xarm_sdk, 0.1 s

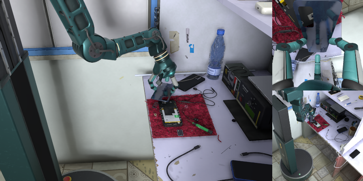R 444 221 61, 10 31 -95, -63 76 18, 66, tips 0 -44 152, 39 23 152, -31 18 151. Camera 280 -698 628, 3 84 -54, 100 -5 -2
arm.set_servo_cartesian([444.4, 221.3, 61.4, 169.2, 15.8, -143.5])
arm.set_gripper_position(381)
arm.move_thumb(0.0, -43.8, 152.4)
arm.move_index(39.2, 22.6, 152.5)
arm.move_middle(-30.5, 17.6, 151.3)

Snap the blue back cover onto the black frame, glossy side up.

arm.set_servo_cartesian([444.3, 211.9, 62.5, 169.7, 15.9, -152.8])
arm.set_gripper_position(295)
arm.move_thumb(0.0, -37.7, 151.6)
arm.move_index(32.2, 18.2, 151.2)
arm.move_middle(-31.0, 17.6, 151.4)
